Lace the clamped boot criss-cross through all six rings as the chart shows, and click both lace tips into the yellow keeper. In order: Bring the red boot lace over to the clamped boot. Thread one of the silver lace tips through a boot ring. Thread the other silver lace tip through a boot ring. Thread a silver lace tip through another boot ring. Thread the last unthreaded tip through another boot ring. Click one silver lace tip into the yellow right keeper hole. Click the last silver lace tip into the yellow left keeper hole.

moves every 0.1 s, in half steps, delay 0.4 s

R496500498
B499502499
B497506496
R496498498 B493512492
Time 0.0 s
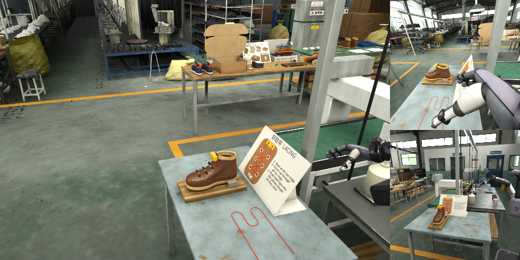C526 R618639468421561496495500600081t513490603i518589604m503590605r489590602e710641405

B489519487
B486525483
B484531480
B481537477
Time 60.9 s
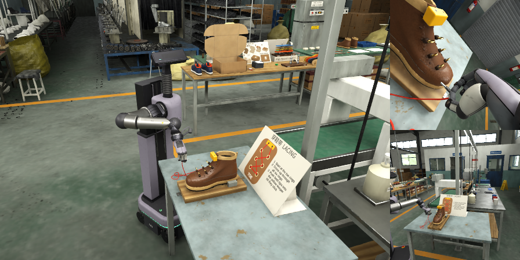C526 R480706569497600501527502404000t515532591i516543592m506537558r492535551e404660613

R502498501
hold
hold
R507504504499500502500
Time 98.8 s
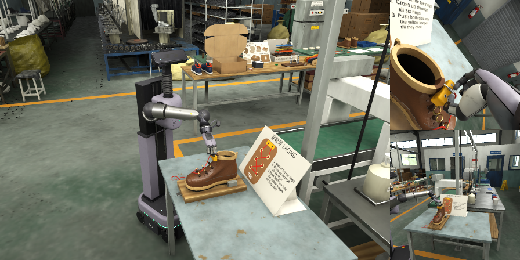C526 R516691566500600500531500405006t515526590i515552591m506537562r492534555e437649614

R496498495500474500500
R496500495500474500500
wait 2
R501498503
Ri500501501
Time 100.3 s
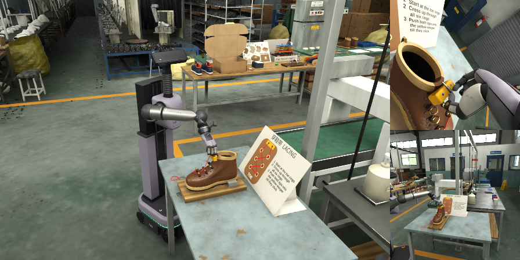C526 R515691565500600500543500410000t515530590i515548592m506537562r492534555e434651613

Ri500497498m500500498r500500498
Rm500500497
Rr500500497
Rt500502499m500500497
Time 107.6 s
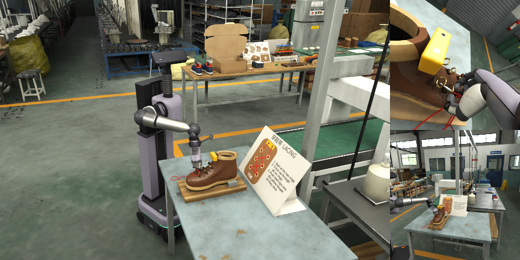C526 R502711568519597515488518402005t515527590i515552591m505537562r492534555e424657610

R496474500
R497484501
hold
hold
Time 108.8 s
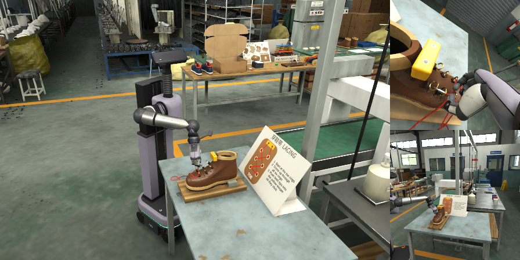C526 R500706567519597515488518402004t515528590i515552591m505537562r492534555e423656610

R513494510461500513500
R518492513445500520500
R519492514437498522500e537478509
R518494513437498522500e541482509
R518496513435498521500e549484509
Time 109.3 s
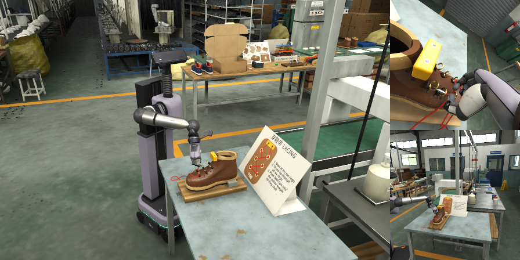C526 R501706567516598508487510401004t515528590i515551591m505537562r492534556e424655611

R519496514435498521500e556486511
R519498514438498520500
R520506510449498518500
R518516504464498513500
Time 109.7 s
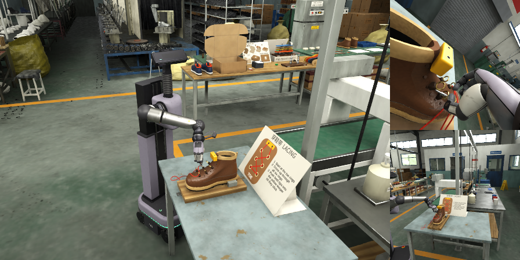C526 R503705568504597474489475404004t515528590i515551591m505537562r492534556e430651612

R515524502479500508500
R513528501489500503500
R508524498
R505520496
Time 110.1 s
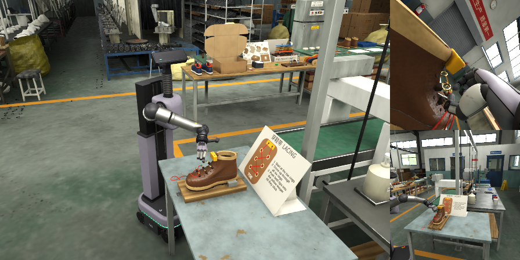C526 R506706568495585447494447415004t515528590i515551591m505537562r492534556e440650614

R500512496
hold
hold
hold
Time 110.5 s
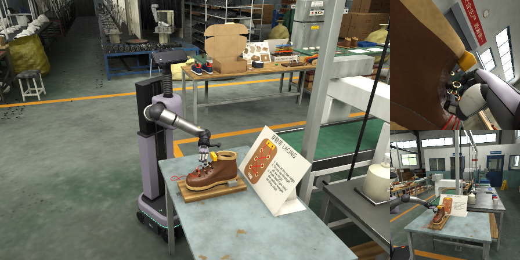C526 R507710568494582443495443418004t515528590i515551591m505537562r492534556e444652614

hold
Rt499504500i500495500
hold
R501498503t500504500
Rt500503500i500495500
Rt500503500
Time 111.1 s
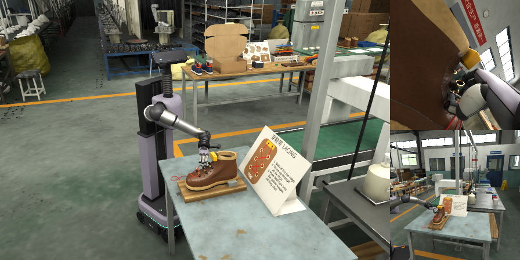C526 R507711567494582443495443418004t515528590i515551591m505537562r492534556e444653614

Rt500503500i500496500
Rt500500499i500499499
Rt501501498i501498498m500500499r500500498
Rm500500497
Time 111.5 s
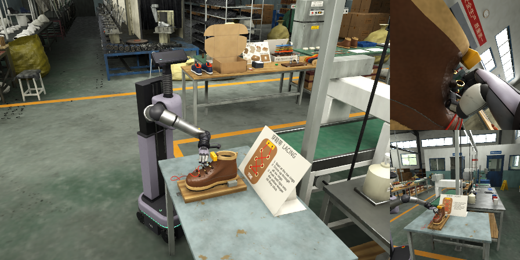C526 R507711567494582443495443418000t514532591i516545592m505537562r492534556e444653614

Rt501503499i501497499r500500497
Ri500497499m500500497
Rr500501498
hold
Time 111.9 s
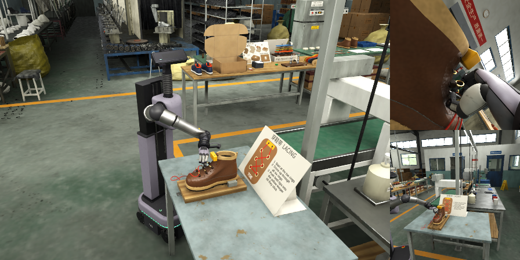C526 R507711567494582443495443418000t514532590i516544592m505537561r492534555e444653614

R501498503501494498500i501496498m500500499r500501498
R500498504504484493500m500500498
R499498506506474490500
R497496508508468486500r500500499
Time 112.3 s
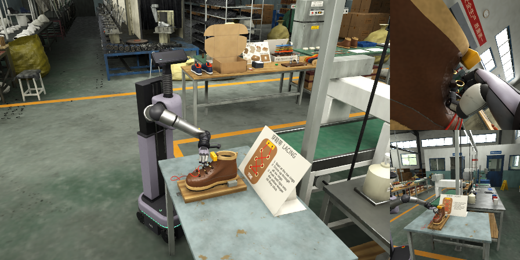C526 R507711567494582443495443418000t515533590i516544592m505537558r492534552e444653614

R497496508508468484500
R497494508507470481500
R499494506505478477500
R500494504504488472500
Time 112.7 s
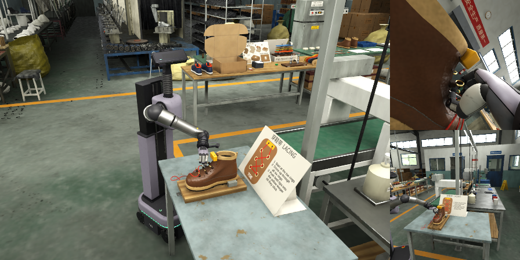C526 R508711567502584445500445416000t515532590i516544592m506537556r492535550e438652613

R500494504504496467500i500497498
R501494503506500464500
R500492500513500463500
R501492498523500463500m500500501r500500501
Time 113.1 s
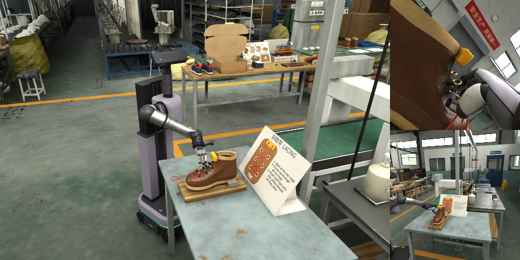C526 R508710568519584450507448415000t515533590i516544592m506537556r492535550e429653611

R502492497532500463500
R503492495535500466500
R501490494535498466500
R500492496535496463500
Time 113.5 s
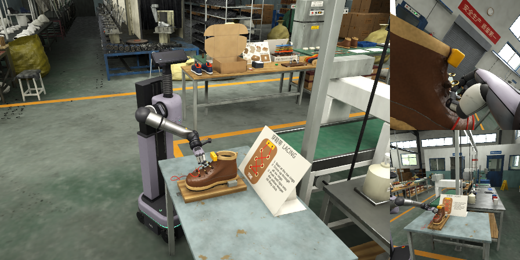C526 R508709568535581454498451413000t515533590i516544592m506537556r492535550e423656610

R498492496533494462500
R497492498530492460500
R497492498530492460500
R497492498529492457500
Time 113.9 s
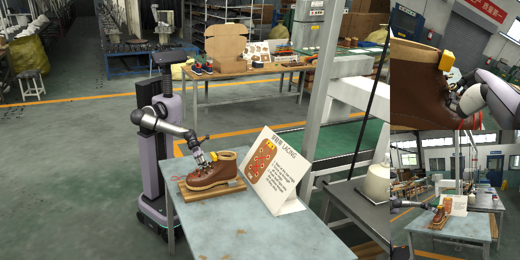C526 R509708568551580469490470405000t515533590i516544592m506537557r492535551e416659610

R497492498529494457500
R494492499529494457500
R495492497529494457500
R495492497529496457500
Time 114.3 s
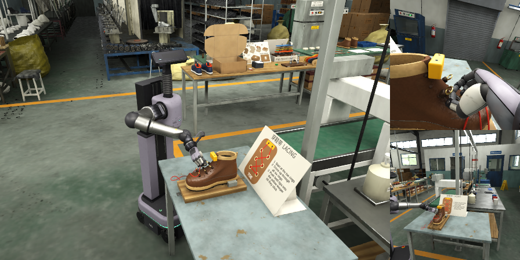C526 R509707568569571485490489401000t515533590i516544592m506537557r492535551e408663610

R498492496530498460500
R500488496531502465500
R503484495527506475500
R506478494520510487500
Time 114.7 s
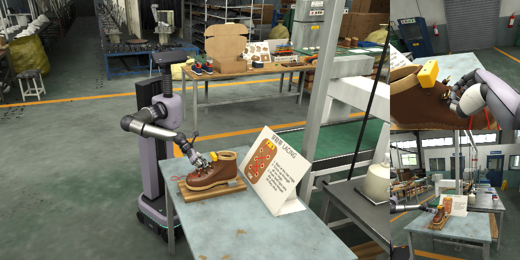C526 R509706567584554497492507401000t515533590i516544592m506537557r492535551e402669611

R507476497513508498500
R507474497505502508500
R503474502496490514500
R502472508486472522500
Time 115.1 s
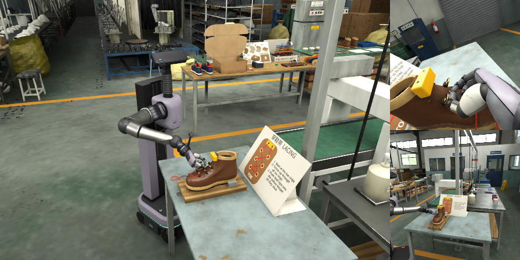C526 R509703566593537503494524403000t514533590i516544592m506537557r492535551e401670612

R500472514479458527500
R501470517475450529500e502480504
R503470518475446529500
R502472520475444529500
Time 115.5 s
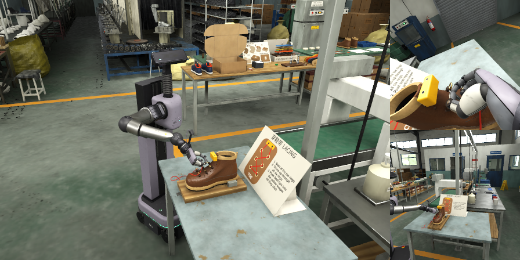C526 R510700566591541505493526404000t515533590i516544592m506537557r492535551e402667612

R502474527474446531500
R501480540473450535500
R501486555470454540500
R498496567467460545500
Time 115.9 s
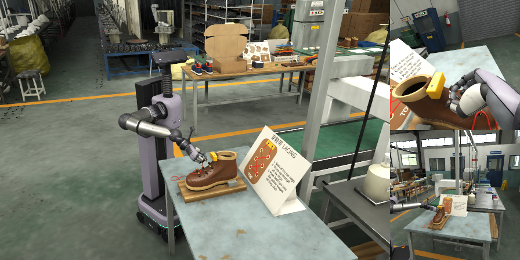C526 R510696569580556521516515402000t515533590i516544592m506537557r492535551e402664612

R499506574466462547500
R500512575466464547500
R508526578468468544500
R520542581470470538500e538470500
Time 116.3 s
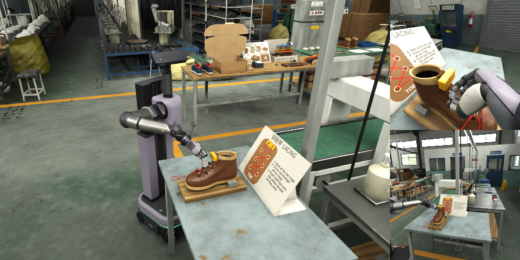C526 R509694575560574531539506408000t515533590i516544592m506537557r492535551e404660613

R534558582474472531500e549474497
R541570582475472525500
R548576582476474523500
R550580583476474523500
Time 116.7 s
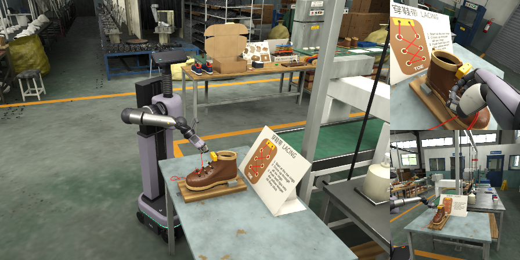C526 R509697587534591525555502417000t515533590i516544592m506537557r492535551e408655613

R551582581477474521500
R551582581477472521500e601488504
R545582572478474520500e598498505
R537584558482478514500e588510503
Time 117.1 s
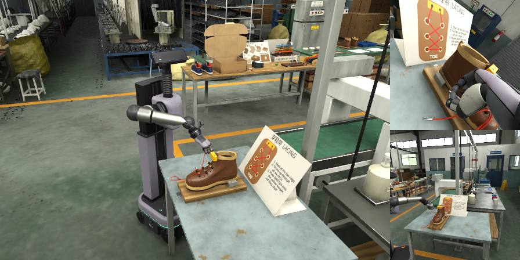C526 R515708599517597515567500426000t515533590i516544592m506537557r492535551e419650613

R525584536486486510500e568520500
R512586515e551534494
R503580499
R496572491
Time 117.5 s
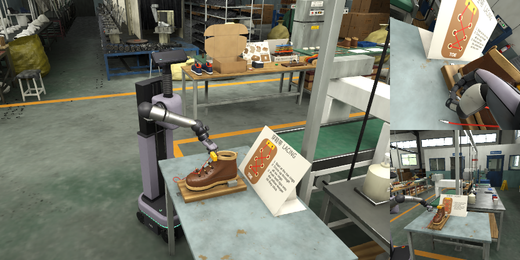C526 R522722610504600504577500436000t515533590i516544592m506537557r492535551e435649614

R495558490
R495544490
R497528493
R498516496
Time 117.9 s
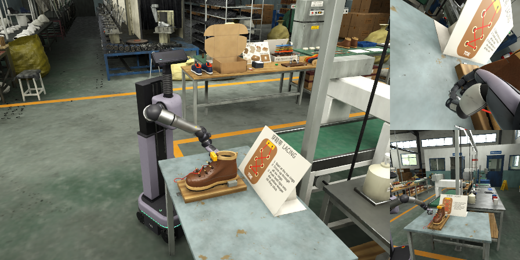C526 R524735613500600500580500439000t515533590i516544592m506537557r492535551e441654612

hold
hold
hold
hold
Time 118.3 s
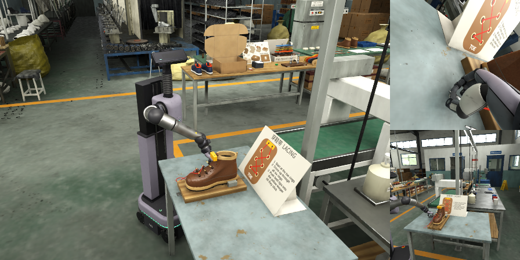C526 R523742611500600500580500440000t515533590i516544592m506537557r492535551e442657611

hold
Rt500501500i500498499
Ri500499500
Rt500499500i500501500
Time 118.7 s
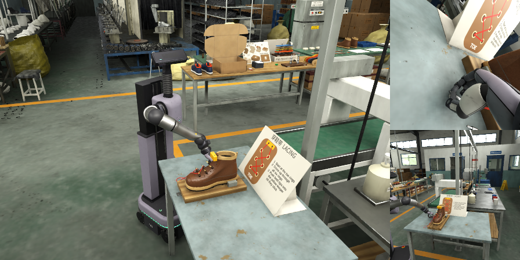C526 R523743611500600500580500439000t515533590i516544592m506537557r492535551e442658611

Rt500498500i500502500
Rt500496500i500504500
Rt500493500i499508500m500500501r500500501
Rt500495500m500499503r500499503
